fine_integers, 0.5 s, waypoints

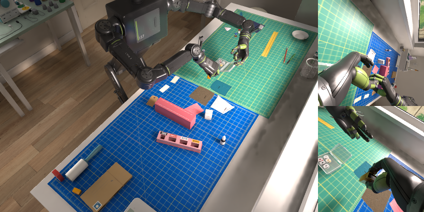R 401 199 117, -18 22 -96, 87 49 -5, 16, tips 15 31 124, 23 61 126, 7 62 125, -10 40 61, -21 40 55. L 459 323 193, 0 -100 0, -65 0 76, 47, tips 15 -16 124, 24 -77 126, 6 -79 125, -10 -40 67, -21 -39 60. Base. Camera 1050 -655 1102, -51 37 -77, 63 77 -5
40092,19877,11729,-14638,-24668,-1389,1604,1472,3062,12427,2328,6111,12562,671,6221,12502,-953,3988,6058,-2099,3976,5494,45861,32271,19315,14957,-5547,5570,4729,1515,-1571,12442,2388,-7718,12567,602,-7883,12541,-973,-4039,6655,-2121,-3856,6014,0,0,0

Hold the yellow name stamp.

42088,15934,14521,-15924,-17324,-3450,134,1729,4750,11922,2177,5144,12256,613,5512,12220,-999,4119,5697,-2108,4066,5261,45556,26322,19145,14953,-5541,5568,2960,1521,-2432,12394,2332,-7038,12516,600,-7100,12488,-974,-4041,6545,-2111,-3907,5913,-4,1,1
